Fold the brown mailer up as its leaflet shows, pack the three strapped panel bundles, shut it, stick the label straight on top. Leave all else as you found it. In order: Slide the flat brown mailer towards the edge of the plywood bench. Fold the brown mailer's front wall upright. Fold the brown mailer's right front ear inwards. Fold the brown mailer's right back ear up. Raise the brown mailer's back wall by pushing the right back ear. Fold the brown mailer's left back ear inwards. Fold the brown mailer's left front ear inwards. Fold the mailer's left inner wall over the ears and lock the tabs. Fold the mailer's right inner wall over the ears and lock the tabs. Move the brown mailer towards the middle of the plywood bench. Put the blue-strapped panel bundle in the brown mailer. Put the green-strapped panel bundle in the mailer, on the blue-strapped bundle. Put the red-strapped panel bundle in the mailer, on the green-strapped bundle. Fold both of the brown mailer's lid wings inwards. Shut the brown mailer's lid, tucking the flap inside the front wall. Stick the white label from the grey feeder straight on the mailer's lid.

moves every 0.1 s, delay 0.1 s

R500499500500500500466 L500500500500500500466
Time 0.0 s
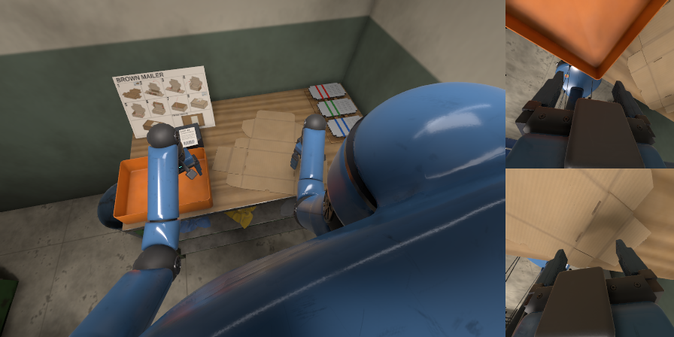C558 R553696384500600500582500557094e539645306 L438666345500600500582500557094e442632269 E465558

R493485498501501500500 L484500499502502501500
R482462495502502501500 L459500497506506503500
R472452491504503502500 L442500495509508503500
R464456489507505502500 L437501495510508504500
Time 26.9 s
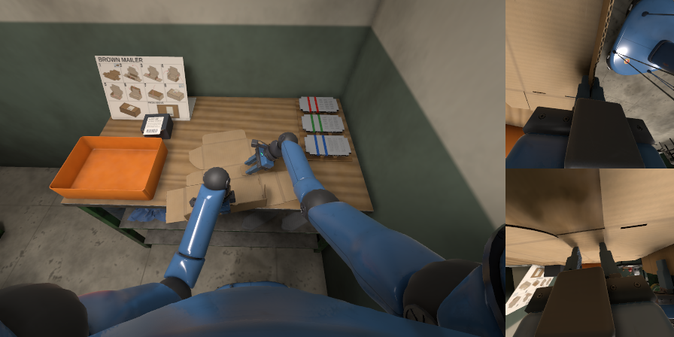C556 R491694384433574499511509401036e542628308 L471691333499600501518501402007e447650258 E497556

R504500503500499490540
R508498506500498479540
R510496507501498475540
R510496506501498475540
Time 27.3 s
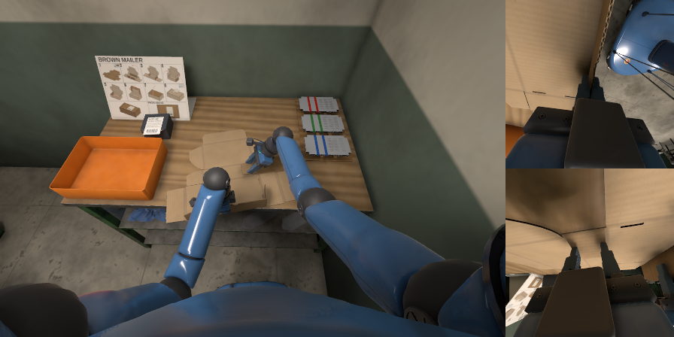C556 R494693385453588498515506401055e538627310 L471691333499600501518501402007e447650258 E497556

R512496505501499476538
R513496504502500477500
R514496503502499477500
R514495502502499477492
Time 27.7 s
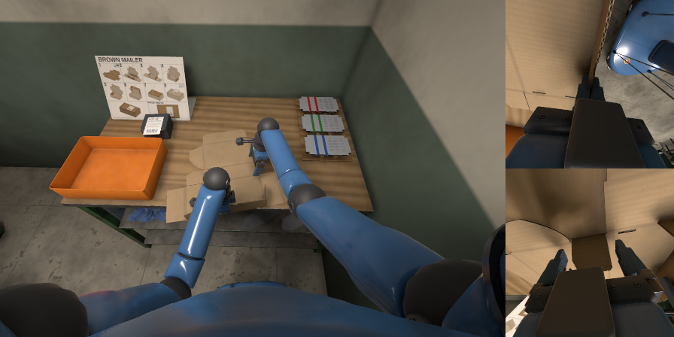C556 R500691387487599500518502402093e531624311 L471691333499600501518501402007e447650258 E497556

R510496495501500485500
R505498489
R504495488 L500504500499501499500
R503491489 L500504501499500499500
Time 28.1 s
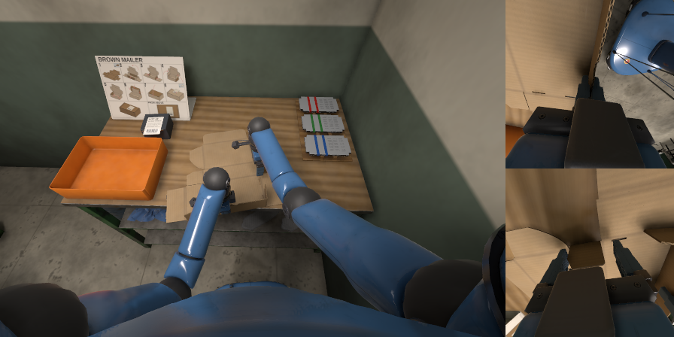C556 R503689383500600501518501402085e530627307 L471691332500600500517500401007e447650258 E497556

R503489488499501500500 L501504501500498500500
R504487486499501500500 L501504501500497500500
R505487481499501500500 L500504501500496500500
R506489477
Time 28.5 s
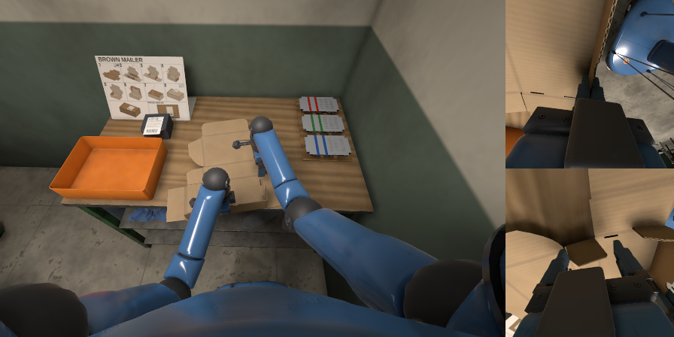C556 R505682378500600502517502401086e532632301 L471691332500600500517500401007e447650258 E497556

R506493474498501500500
R505496473
R505501473
R504505473
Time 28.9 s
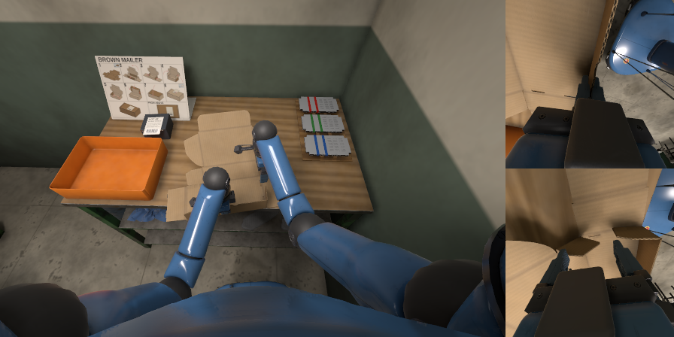C556 R507679367499600503516503401085e534638293 L471691332499600500517500402007e447650258 E497556

R504507477
R503508482
R502507490
R500506496
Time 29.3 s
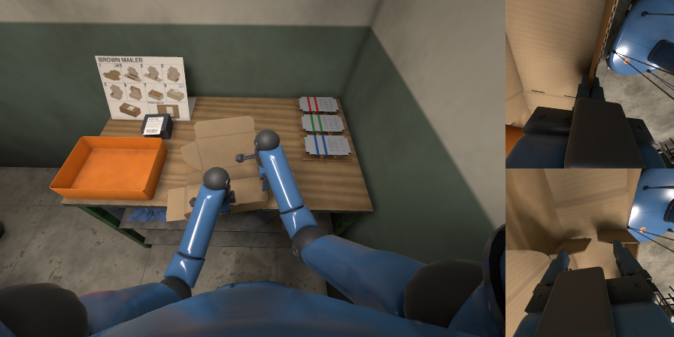C556 R508680360499600503516503401085e536642287 L471691333499600500517500402007e447650259 E497556

hold
hold
R501506497498500500495
R502507494
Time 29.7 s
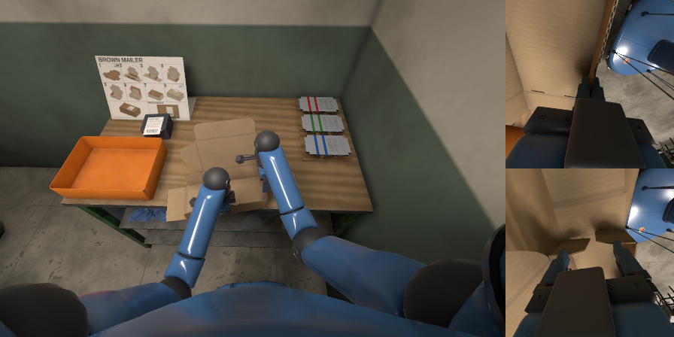C556 R508680359499600503516503401085e536642286 L471691332499600500517500402007e447650259 E497556

R502508492
R502508493 L500505502500496499515
R501509496
R500511498 L500502502500497499500
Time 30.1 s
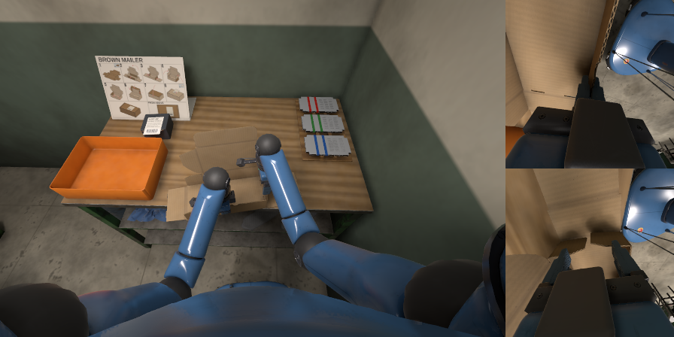C556 R509681357499600502516502401079e537643284 L471691333499600500518500402007e447650259 E497556

R500511498 L498490501501499499500
L496475502502499498500
L492467505506491498500
R500511499499501500500 L488468509509480497500
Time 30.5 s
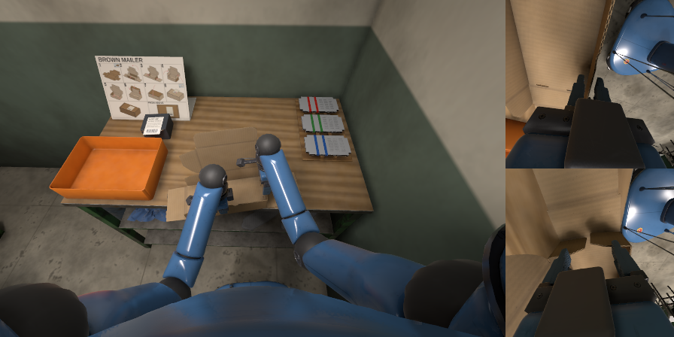C556 R509681357500600502516502401079e537643284 L469682333501600505523505403022e446650258 E497556

L483479510507473494500
R500511499499500500500 L478491512502471492478
L470503516498467490500
L462510519496463489500
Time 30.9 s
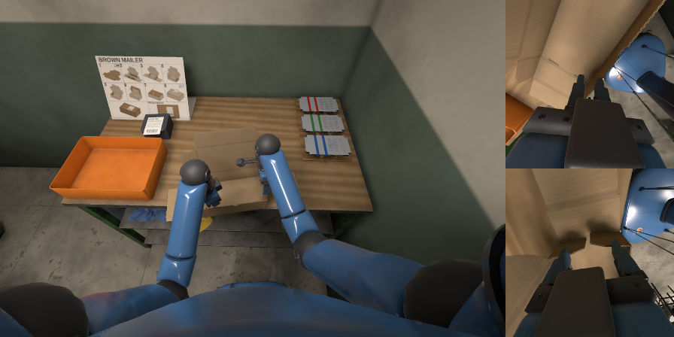C556 R509681357500600501515501401079e536643285 L459677338509599512563504423022e444650259 E497556

L457515520497461489500
L455516521498461490500
L454515522496463491500
L454514523493466492500
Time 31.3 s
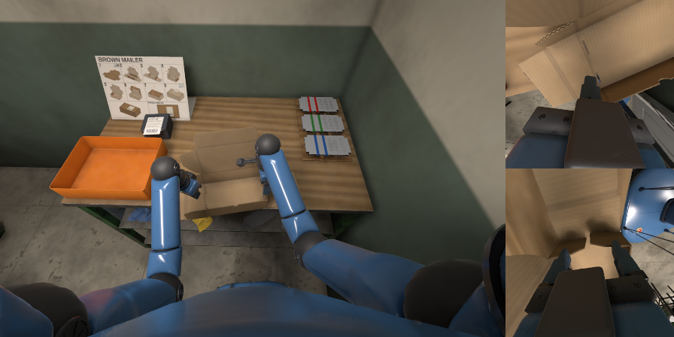C556 R509681357500600501515501401079e537643285 L439683347517597514595487471000e440649264 E497556

L457514525491468493500
L463514528491470493500
L471514532494476494500
L478513536498483495500
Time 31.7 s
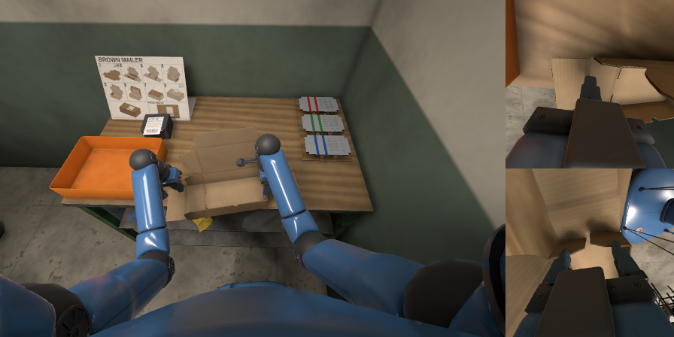C556 R509681357500600501515501401079e537643284 L423689359523597511596475516000e432644277 E497556

L489511535500488494500
L500509531501490492500
L510508525502490489500
L517507520503490487500
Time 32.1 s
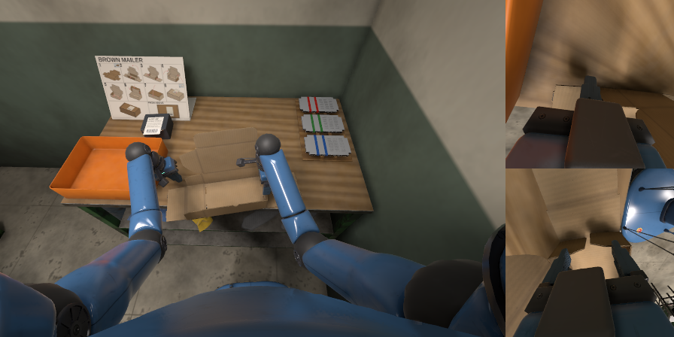C556 R509681357500600501515501401079e537643284 L422693372533593516587463533000e428639287 E497556

L522507512503490486500
L523507504502490487500
L519506495501491491500
L513504487501491495500
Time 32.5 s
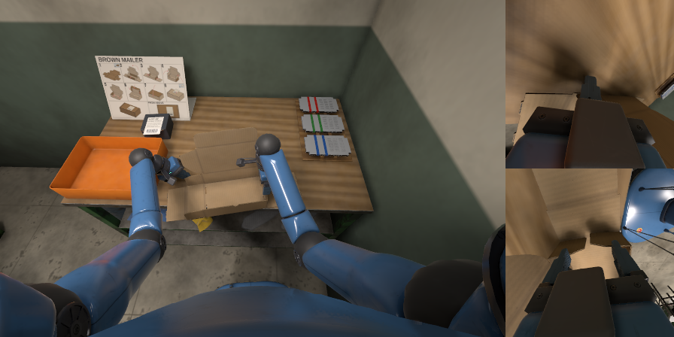C556 R509681357500600501515501401079e537643284 L430696373546585524573448544000e429641284 E497556

L507501479500490497500
L504500471498489499500
L509501469494491502500
L517502471490494506500
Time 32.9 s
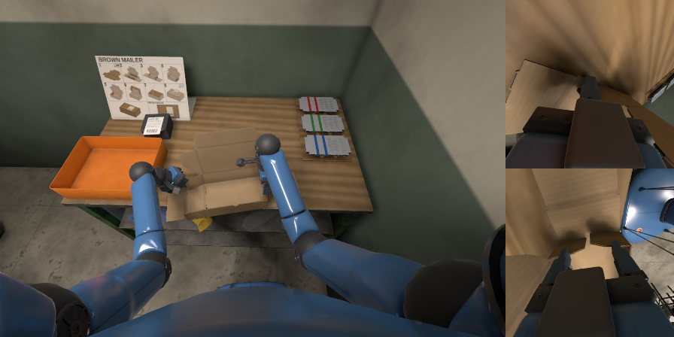C556 R509681357500600501515501401079e537643285 L433696362543586528565449556000e434647270 E497556

L525502477488495512500
L530502484488494517500
L533501494492489520500
L534501503498483520500
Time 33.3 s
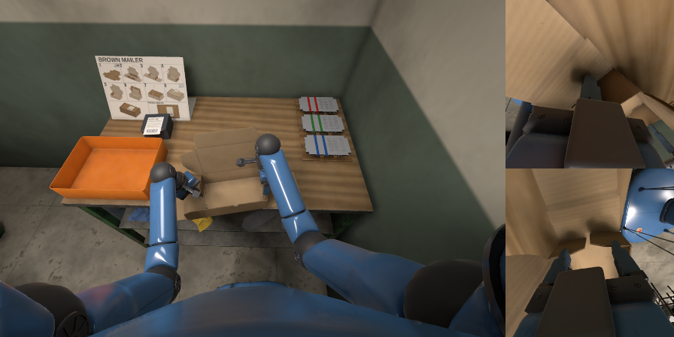C556 R509681357500600501515501401079e537643285 L445696354518597518566474570000e441649265 E497556

L532501513506481516500
L527501520513483510500
R500511499 L519500521516486504500
L511500518515488499500
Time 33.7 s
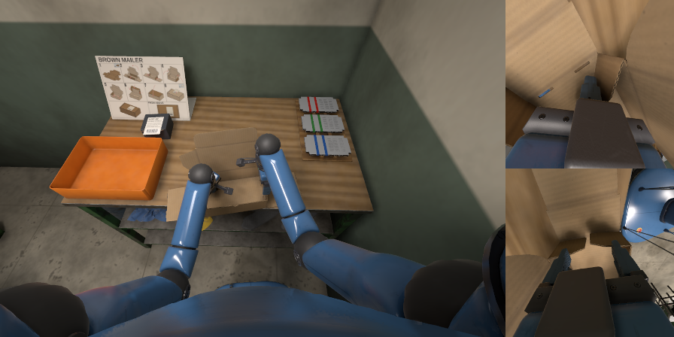C556 R509681357500600501515501401079e536643284 L457696361495593535550472582000e446649262 E497556

L505500511509493498500
hold
hold
hold
L501498481490498495500
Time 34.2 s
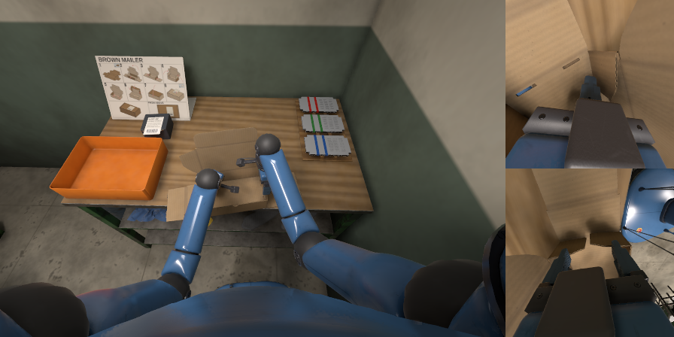C556 R509681357500600501515501401079e537643284 L458696363494591542544465582000e446650261 E497556

R500512499 L501494463480496491500
L496494464482497491500
L488497473487498492500
L474499478491498492500
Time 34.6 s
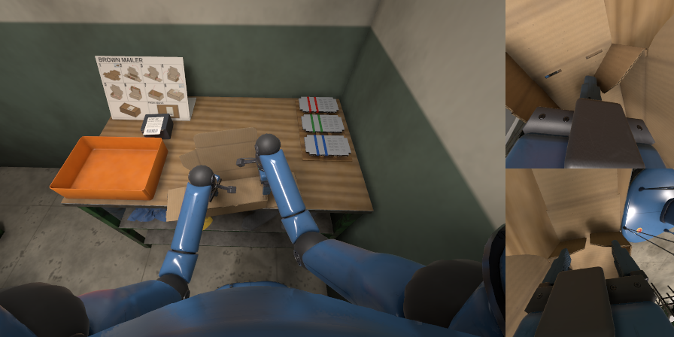C556 R509681357500600501515501401079e536643285 L457694350503598521538479590000e444650259 E497556

L461500480494498493500
L453501481497499494500
L452501481499499495500
L458501481501499497500
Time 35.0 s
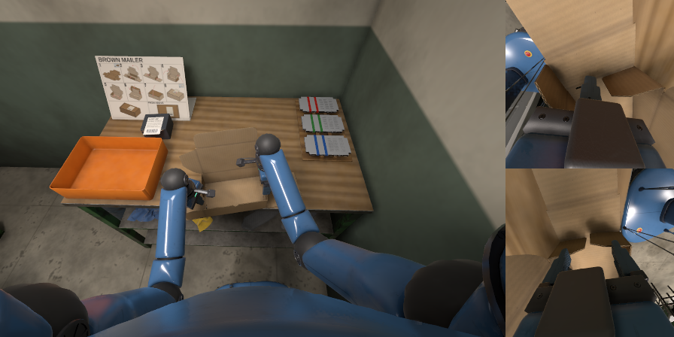C556 R509681357500600501515501401079e537643284 L440693341513598515534482592000e441651253 E497556

L466501481502499498500
L476501476
L486502470500500498500
L496503470500500497500
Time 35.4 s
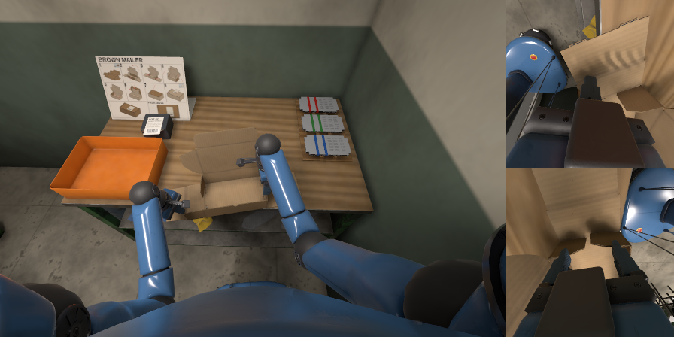C556 R509681357500600501515501401079e537643284 L427693330516597517532478592000e442651244 E497556

L505503473500500497500
L513503478500500498500
L519504484500500497500
L524505494500500496500
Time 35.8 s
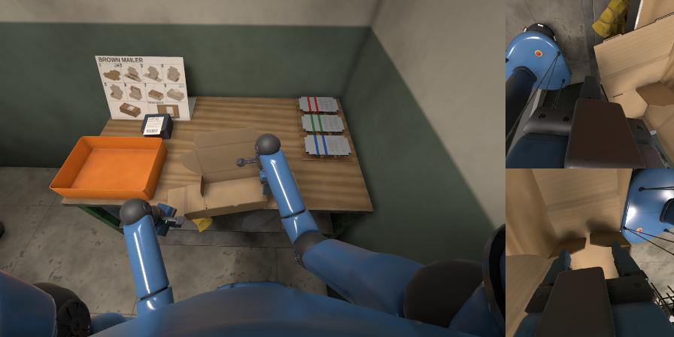C556 R509681357500600501515501401079e537643285 L430694319521596518531476592000e446650234 E497556

L525505503500500496500
L519504510500500496500
L511503514500501496500
L501501523500501497500
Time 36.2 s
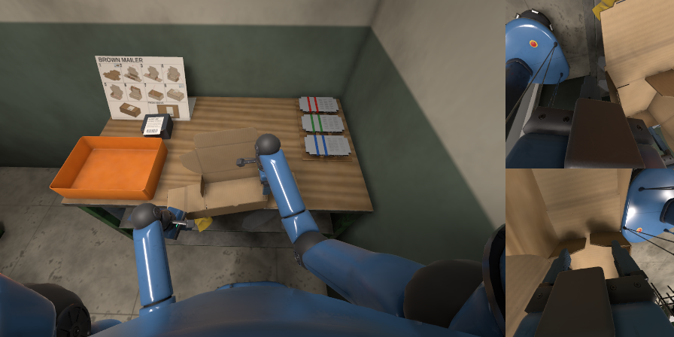C556 R509681357500600501515501401079e536643285 L439696320526595518530474592000e445651234 E497556

L494500530499500496500
L496500535499500495500
L503500536500500495500
L513500533500500495500
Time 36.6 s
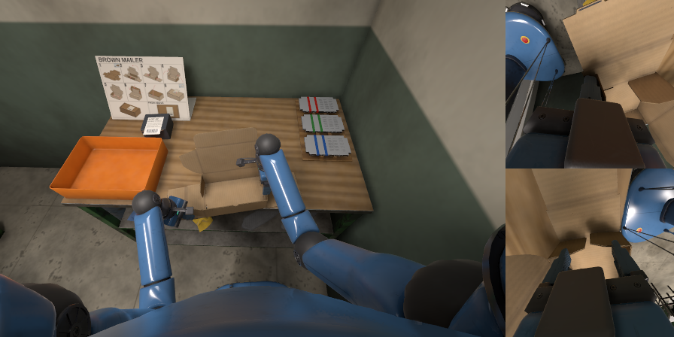C556 R509681357500600501515501401079e537643284 L438696333533593517528473592000e441651248 E497556

L522500529500500494500
L529500522499501493500
L533500513498502493500
L535500502497502492500
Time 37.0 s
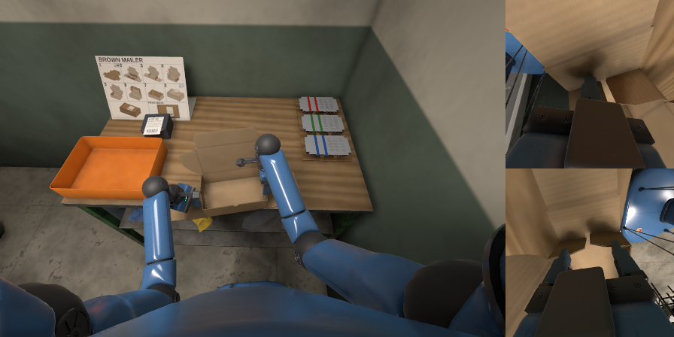C556 R509681357500600501515501401079e537643284 L448696343541590516527472592000e440650257 E497556

L534500494497502492500
L527501489497502494500
L518501488498502495500
L509500492
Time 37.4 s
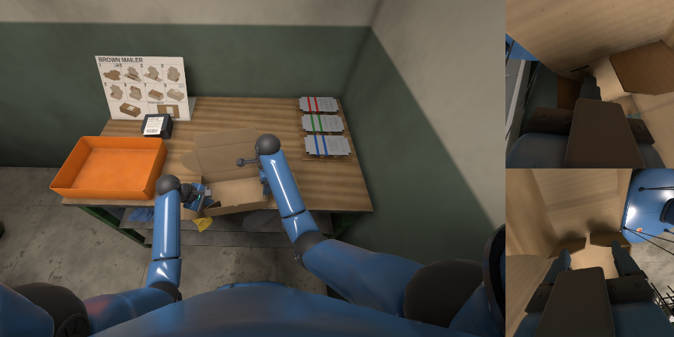C556 R509681357500600501515501401079e537643285 L461696340550586510527473592000e441651254 E497556

hold
hold
hold
hold
hold
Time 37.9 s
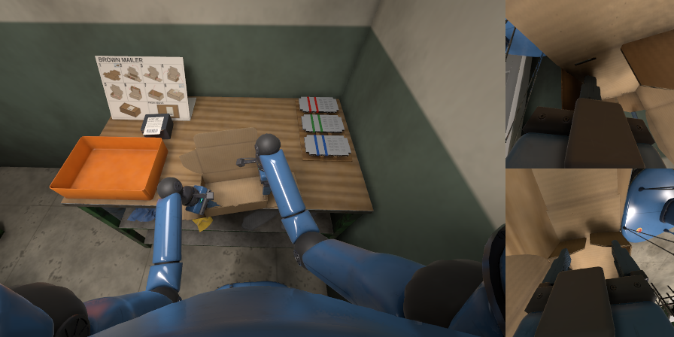C556 R509681357500600501515501401079e537643285 L463696338552585510527473592000e441651254 E497556

L500502501
hold
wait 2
L497479504505504506500
L493458506510508511500
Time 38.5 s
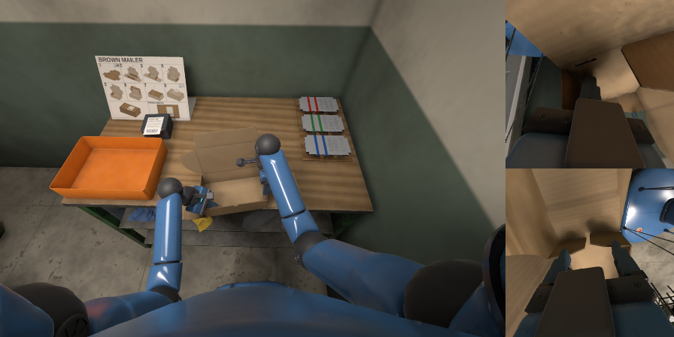C556 R509681357500600501515501401079e537643284 L463695338551585510528472592000e441651253 E497556

L488458504512510510500
L481469500512511508540
L469477495514515507540
L458481491517519507540
